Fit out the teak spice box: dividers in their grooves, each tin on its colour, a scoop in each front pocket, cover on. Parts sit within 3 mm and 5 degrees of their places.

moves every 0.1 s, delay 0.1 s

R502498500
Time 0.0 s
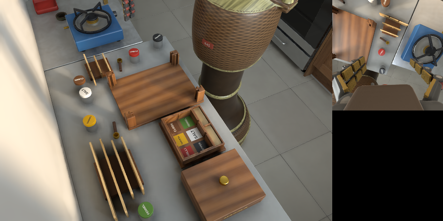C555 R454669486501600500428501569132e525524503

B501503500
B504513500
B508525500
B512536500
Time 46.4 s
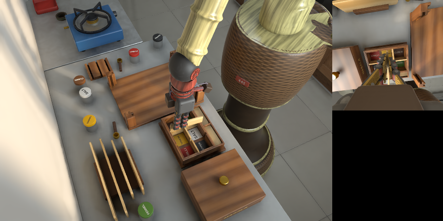C555 R515702373499600501466499594005e554543412

R511512486499494499500
R503511496
R499506501
hold
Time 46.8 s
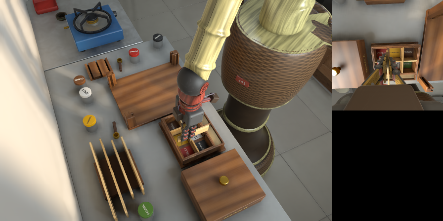C555 R519708367500600500459500591005e555547405

hold
hold
hold
R500499501
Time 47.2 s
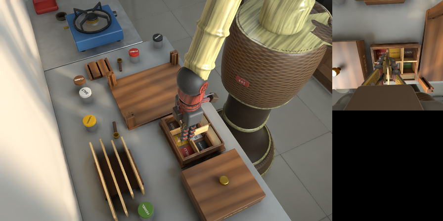C555 R519708367500600500460500591005e555547405

R499499502
R498499503
hold
hold
hold
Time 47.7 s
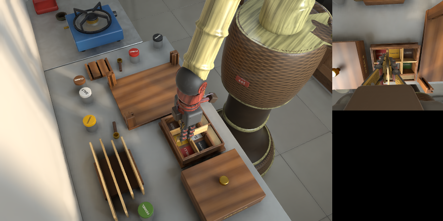C555 R519708368500600500460500591005e555547406

R501501502499500503500
R501504502498500505500
R501505502498500504500
R501505502
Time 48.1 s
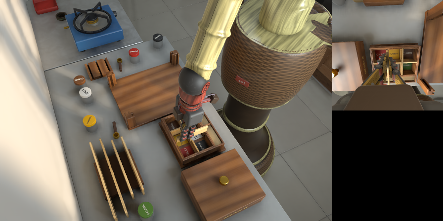C555 R519709368496600499460500591005e556547405

hold
hold
hold
hold
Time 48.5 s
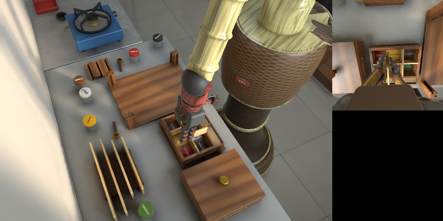C555 R519711368495600498460500591005e555548405

hold
hold
R499500501
R499502501
R499503501
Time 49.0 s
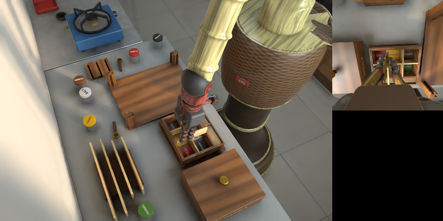C555 R519712368495600498460500591005e555549405

R500503501
R501502502
R502500502
R502500502
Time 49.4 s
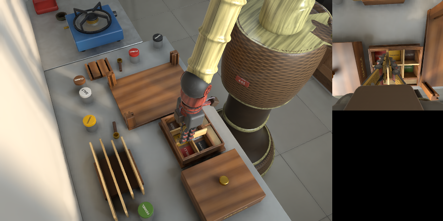C555 R519713368495600498460500592005e555550404

R501502502
R500503502500500499500
R499504501
R499504501501500498500
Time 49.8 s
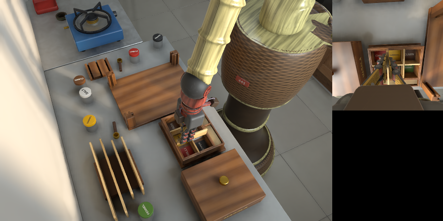C555 R519715368496600498460500592005e554551404

R500505501
R500504501500500498500
R500504501500500498500
R499504501
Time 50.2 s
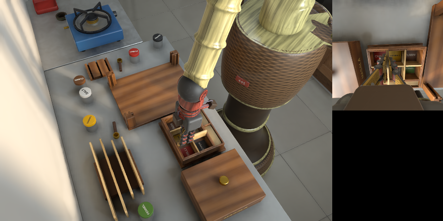C555 R519717368499600499460500592005e552553403

R499504501
R500504501500500500500
R501504502
R500504502
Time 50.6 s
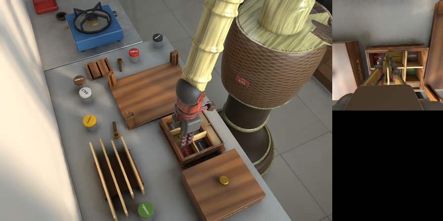C555 R519720368500600500460500592005e551555402

R500504501
R500504501
R500503501
R500502501500500500512
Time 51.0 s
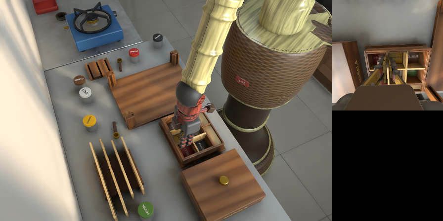C555 R519722368500600500460500592005e550557401

hold
hold
hold
R500499501
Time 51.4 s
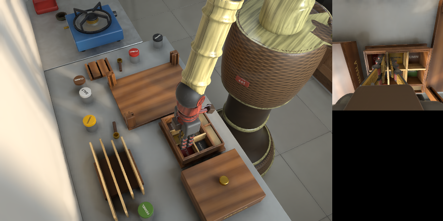C555 R519723368500600500460500592016e550558400

hold
hold
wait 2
R500489502
R499479502500499500500
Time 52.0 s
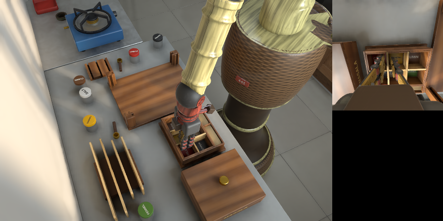C555 R519723368500600500460500592018e550558400

R493467506500496500500
R485461512500492500540
R472466520500489500540
R462477528501488499540
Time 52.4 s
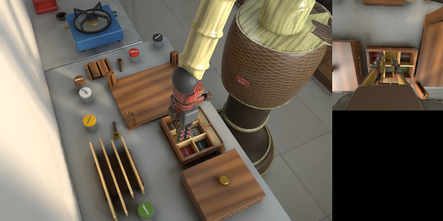C555 R515711370499600500454500589018e552549406

R456487530501487499540
R454492530500487500540
R455496532500487501540
R456497533501487501540
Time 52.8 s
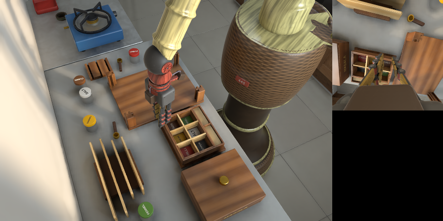C555 R495704384501600499436501577031e545547416

R456498532501487501533
R456499532501487501500
R455499531501487501500
R455499531501487501500
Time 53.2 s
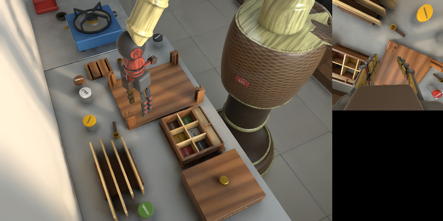C555 R475704398500600500422501563066e535550425

R456499531500487501500
R456498531500487501500
R457498531501487501500
R456498530501487501500
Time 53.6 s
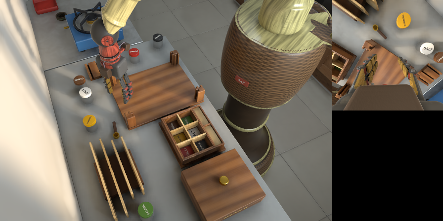C555 R455704411501600499411501546068e525556433

R457498530501487501500
R457498530500487501500
R457498530500487501500
R457499530501487501500
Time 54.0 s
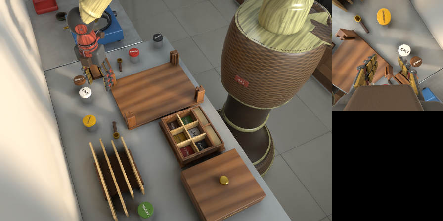C555 R435704425501600499404501527068e516565441

R457500530501487501500
R459502528500488501500
R466505524500490502500
R474508519500492502500
